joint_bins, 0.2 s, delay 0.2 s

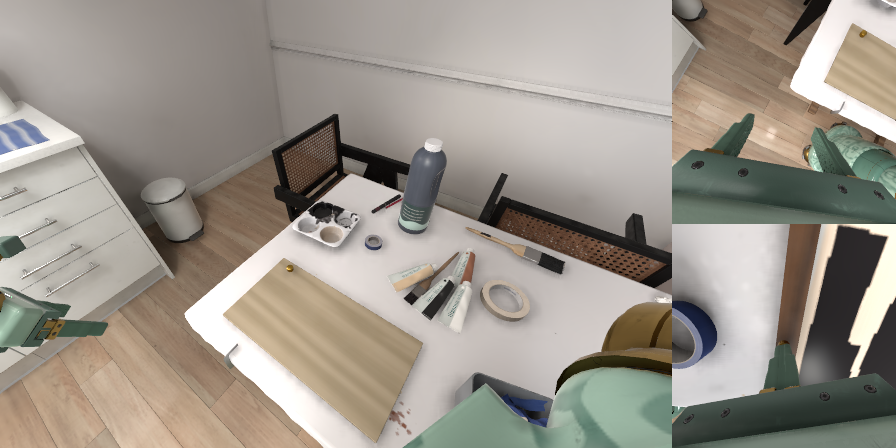R joints -44 -6 100 89 90 -114 -21, -259 -516 804, 2 -1 -100, -69 -73 -1, 0. L joints 59 50 -51 102 98 -92 19, 539 235 938, 28 -31 -91, -76 -65 -1, 80. Torso joints 325. Base. Head -29 44. Camera 144 -38 1365, 63 -35 -69, -48 -88 0

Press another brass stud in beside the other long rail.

129 128 128 127 127 129 127 0 128 128 128 128 128 128 128 185 128 128 128 128 128 128
